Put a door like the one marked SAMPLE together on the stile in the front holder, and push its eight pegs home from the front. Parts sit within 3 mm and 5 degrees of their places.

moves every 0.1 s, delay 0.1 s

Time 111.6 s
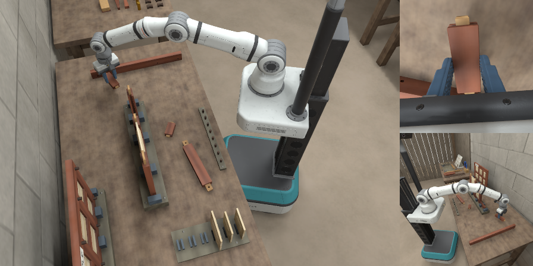C555 R391813545500600500420500439035e479724532

R506495496500501501500
R511490492499503503500
R516486489499504505500
R522482486499505506500
R526479483499505507500
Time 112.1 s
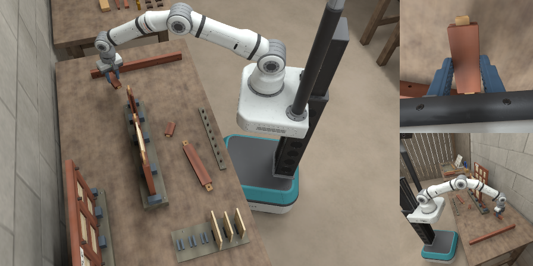C555 R397808541494600499418494444035e484709530

R528477481499506509500
R530476480499507511500
R532474479498507513500
R533473478498507514500
R535471477498508515500
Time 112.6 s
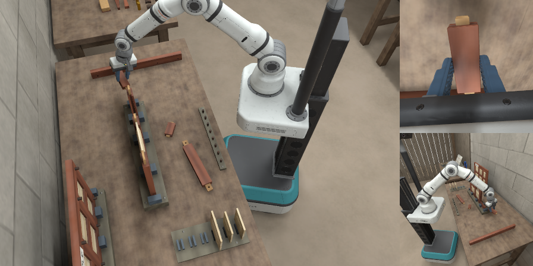C555 R412796531473596499415475454035e501683524

R536470476498508517500
R537469476498508518500
R537468475497507519500
R537467473496506520500
R537466470495505522500
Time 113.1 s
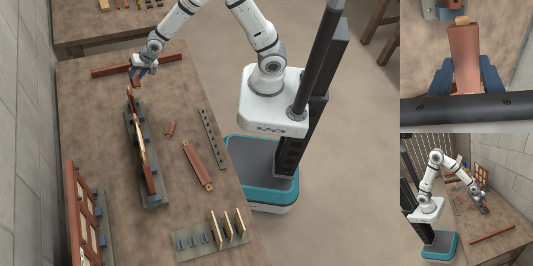C555 R431780518444583500422447466035e526663518

R533465464494503524500
R526464457493501525500
R517465450491499525500
R510466444490497525500
R506466440489495525500
